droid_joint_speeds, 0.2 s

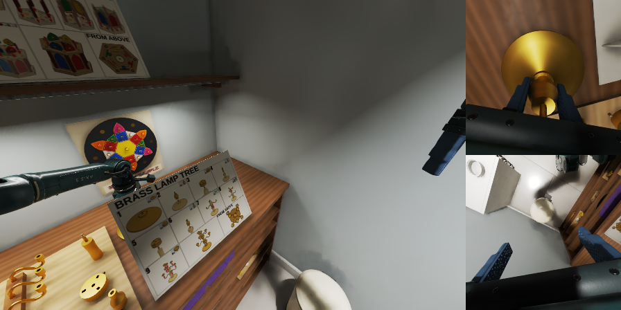R joints 157 70 -125 100 -64 115 -151, 349 -401 416, -1 0 -100, 0 100 0, 110. L joints 88 49 -110 65 -81 70 -60, 548 393 64, 0 -1 -100, -96 -28 0, 41. Torso joints 410. Base. Head 1 29. Camera 120 1 564, 87 2 -49, 2 -100 0

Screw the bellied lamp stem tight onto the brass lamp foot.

[-0.01, -0.01, 0.00, -0.01, 0.00, -0.01, 0.00, 0.00, -0.07, -0.02, 0.11, -0.05, -0.06, 0.06, -1.76, 0.99, 0.000, 0.000, 0.000, 0.00, 0.00, 0.00]
